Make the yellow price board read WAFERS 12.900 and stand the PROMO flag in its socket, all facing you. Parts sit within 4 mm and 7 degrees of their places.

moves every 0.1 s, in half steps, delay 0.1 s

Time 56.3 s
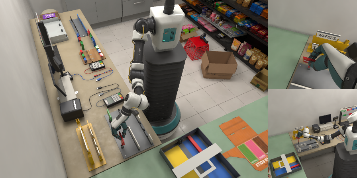C549 R483747382516589457406500465003t515536624i523554625m506555625r490541558l479540552e506737486

R457406521
R439422531
R420440538r500501499l500501499
R410456542
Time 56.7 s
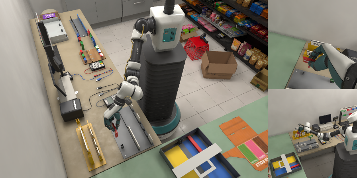C549 R468730388516589457406500466003t515536624i523554625m506555625r490542556l478542551e494732484

R405468546
R404470544
R404472544
R405472546
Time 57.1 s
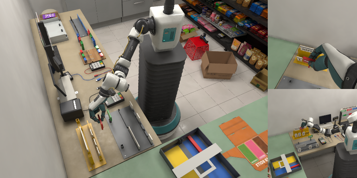C549 R450726395516589457406500465003t515536624i523554625m506555625r490542556l478542551e473729492

R409472543
R412472541
R415474539
R423478536
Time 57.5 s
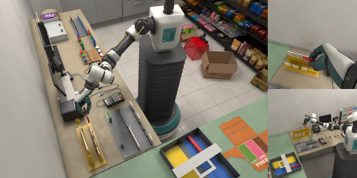C549 R429721405516589457406500465003t515536624i523554625m506555625r490542556l478542551e453718505

R436486530
R448498522
R462508511
R473514506
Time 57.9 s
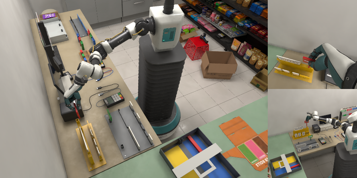C549 R419721408516589457406500465003t515536624i523554625m506555625r490542556l478542551e442706515

R487510502
hold
hold
hold
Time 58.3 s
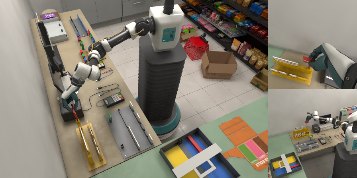C549 R417722408516589457406500465003t515536624i523554625m506555625r490542556l478542551e441706516

R500498500503500501500
R501500497504498502500
R503506498
R503512501t500515495
R502516503500500500500
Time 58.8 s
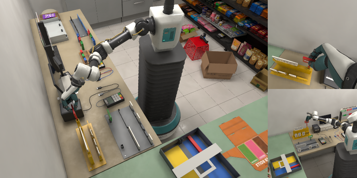C549 R417724407516590459407500465003t515536624i523554625m506555625r490542556l478542551e443709514

R502518503
R501522502
R501526502
R502526503
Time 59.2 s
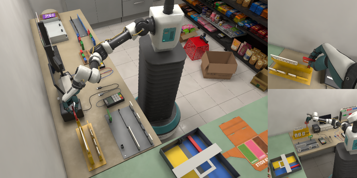C549 R417730407516590459406500465003t514536624i523554625m506555625r490542556l478542551e444711515

R502518503
R502508503
hold
hold
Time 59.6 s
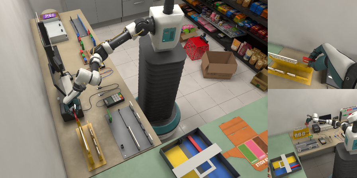C549 R417733408516590458407500464003t514536624i523554625m506555625r490542556l478542551e443711516

R503498501i499493498
hold
hold
Rt500512496i499495498m500493497
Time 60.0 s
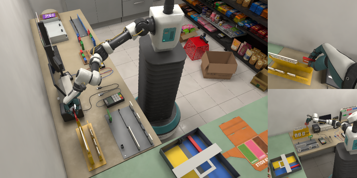C549 R417733408516590459407500465003t515536624i524554625m506555625r490542556l478542551e444712515

R501496502t500504499i499498499m500498499
Rt500499500i500501500m500501500
R503492501t500497500i500503500m499503500
R504478502t500495500i500505500m500505500
R507462503t500499500m500503500r500499502l500499501
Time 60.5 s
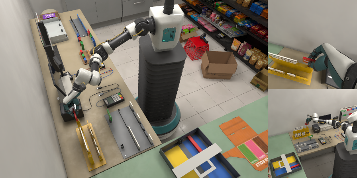C549 R417730408516590459406500465012t515532624i524558625m506559626r490542556l478542551e444711515

R522448507t500492500i500510500m500509500r500500503l500498503
R542448513t500481500i500520500m500519500r500499503l501497504
R571468520503500501500t500470500i500529500m500527500r500499507l501499505
R594490527t501466500i500534500m500533500
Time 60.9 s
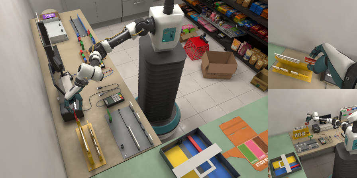C549 R428723410515590459406500465061t515508625i524585626m506584626r490541562l479539556e441707516

R608502529503500501500t501475498i500527498m500528499l500500502
R608502529503500501500t500486498m500517499r500500502l500500502
R605504529503500501500
R595504524503500501500l500500502
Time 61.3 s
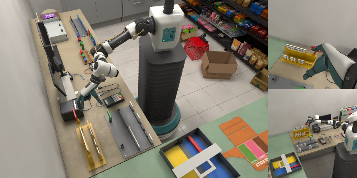C549 R447724416514591460406500465096t515489623i524602626m506606625r490541565l478540558e446716515

R574502518503500501500t500499500
R550500510503500501500
R525498505l501500500
R511498502
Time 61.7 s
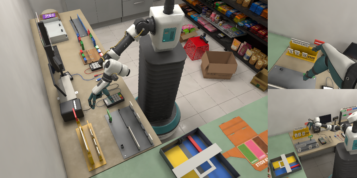C549 R457725418514591461406500465096t515487623i523602626m506606625r490541565l478539559e457728510

hold
hold
hold
hold
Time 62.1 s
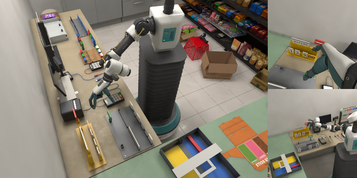C549 R458725419514591462406500465096t515487623i523602626m506606625r490541565l479540559e457728510

R502498499
R503498498
hold
R503496501
hold
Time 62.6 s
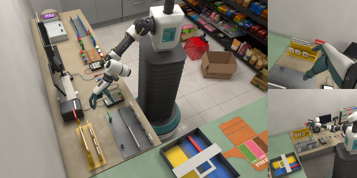C549 R458725418514591462406500465096t515487623i523602626m506606625r490541565l479540559e458729509

hold
hold
hold
hold
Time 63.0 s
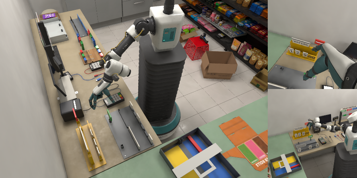C549 R458725418514591462406500465096t515487623i523602626m506606625r490541565l479540559e458728509

hold
hold
hold
hold
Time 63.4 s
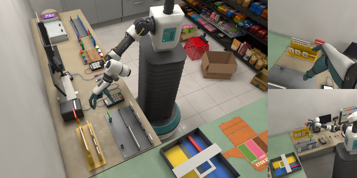C549 R458725418514591462406500465096t515487623i523602626m506606625r490541565l479540559e458728509

done
